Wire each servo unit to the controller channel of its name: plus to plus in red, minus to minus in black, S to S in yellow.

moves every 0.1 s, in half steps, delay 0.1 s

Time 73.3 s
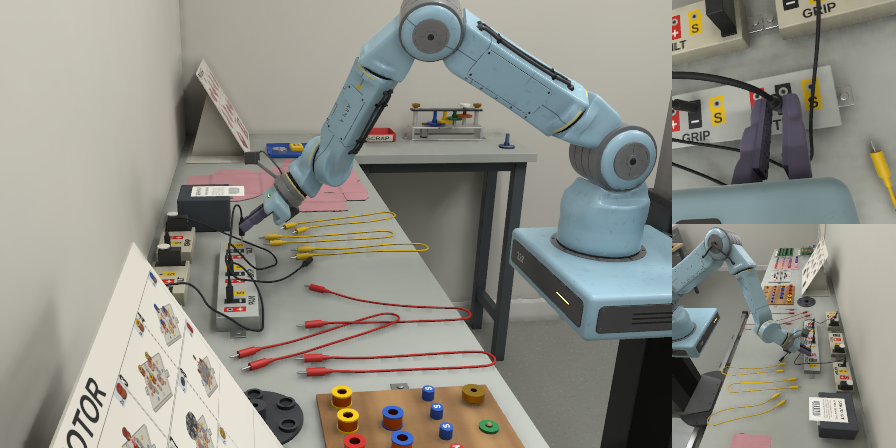C520 R459615555422562489485500599010e539518533

R483518497
R479512495
R481508495
R485504496
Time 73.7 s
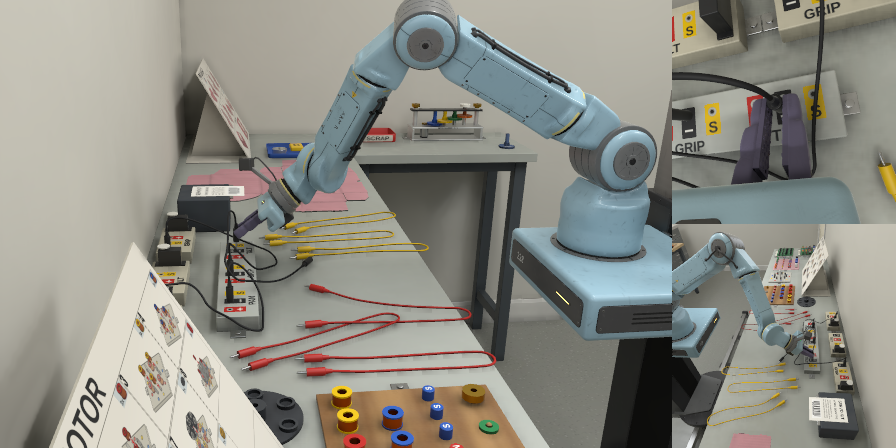C520 R456618555422562488486501599010e536522533

R494502499
R498508500
R500516500
R500524500
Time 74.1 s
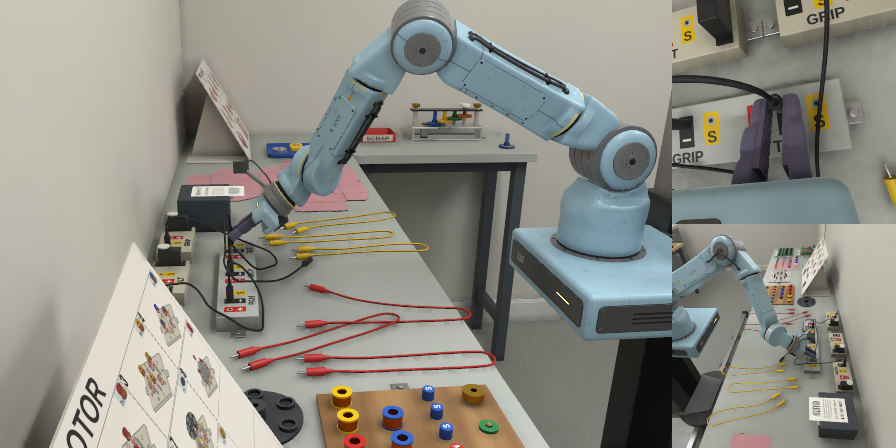C520 R454620554422562488485501599010e536523533

R500530498
R500532498
hold
hold
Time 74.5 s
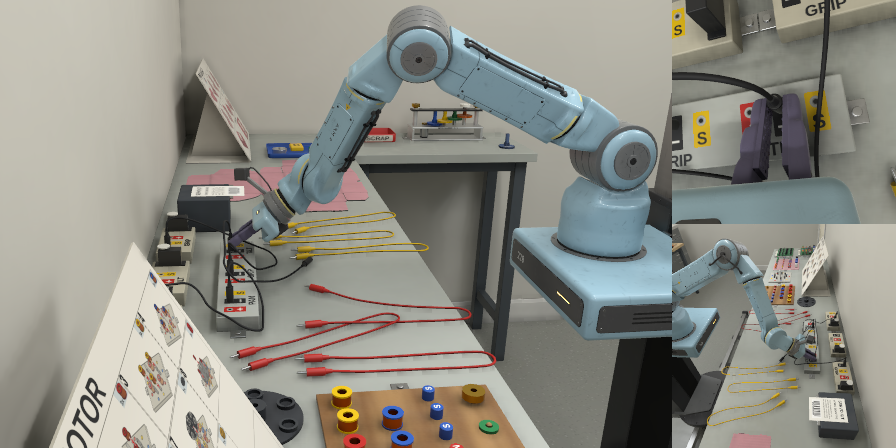C520 R454623555421561488486501599011e534527532

R502512498
R502508498
R502506498
hold
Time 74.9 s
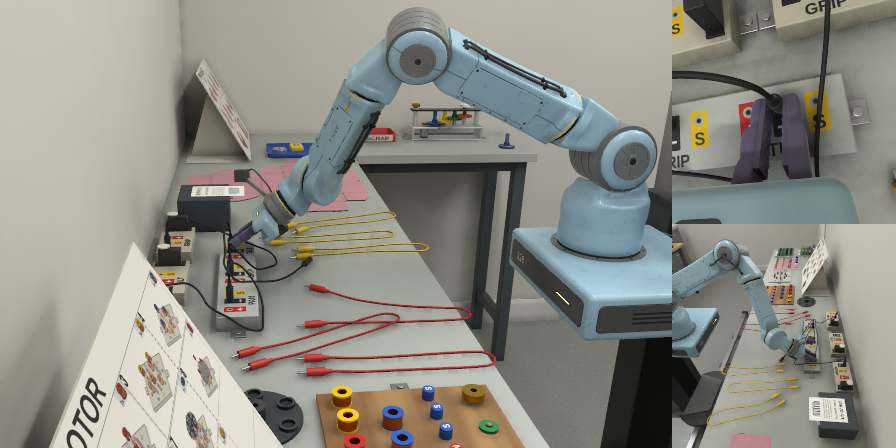C520 R454623555421561488486501599010e534527532

hold
R502506500500500498510
R502506498500500498508
R500504498
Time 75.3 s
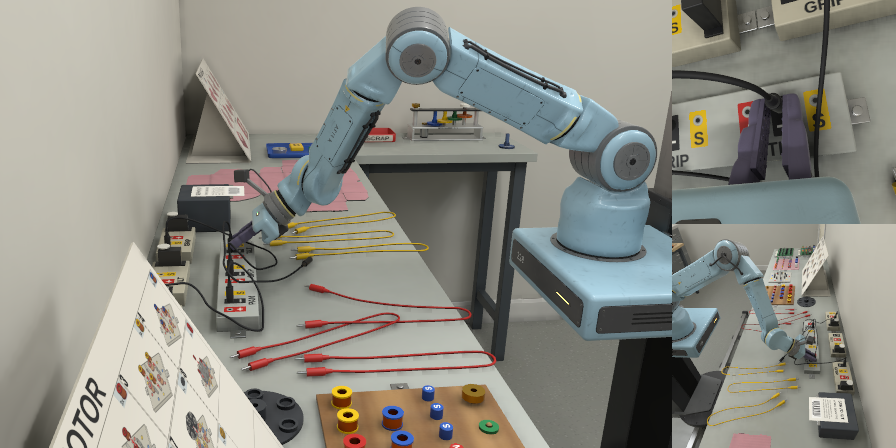C520 R454624555422561488486501599012e534527532

hold
R502496498
R508490501
R516478502
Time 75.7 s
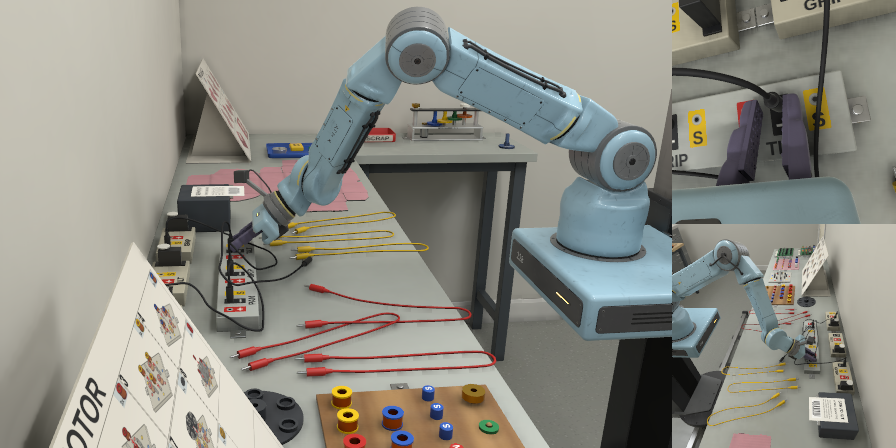C520 R454624555422562488486501599019e534527532

R525464506
R531446505507496495500
R537426502522492488500
R538424498538490482500e558426467
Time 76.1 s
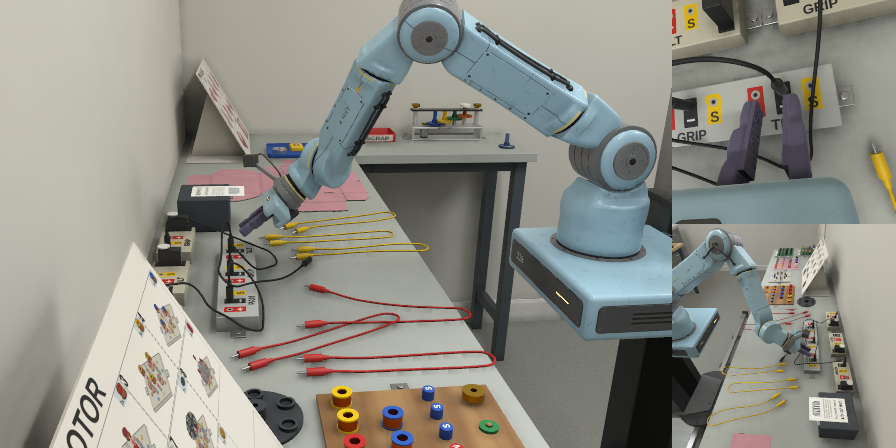C520 R460614555424564489484497599018e538519533

R536442494551486474500e554448441
R533458493556484469500e548460446
R525468494549486474500e538464482
R516480500532490485500e524472510
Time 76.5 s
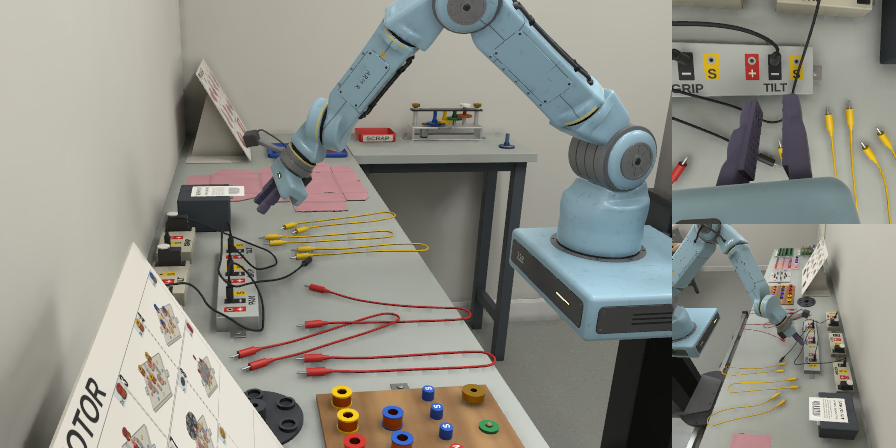C520 R468602554437578507469467589018e550506523

R510492498521494489500e512482514
R510496496515496490500e509490505
R509496495515494492500e507500477
R509496495515494492500e506512448
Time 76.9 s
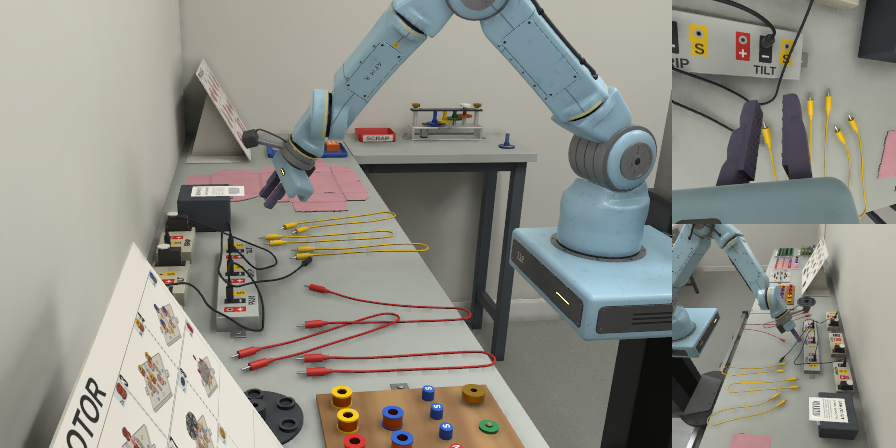C520 R470600554443581516462457582019e554502525

R509498493515494490500e507518438
R512496496515496490500e505520441
R510496496515496492500e508518446
R509496495515494492500e507520450
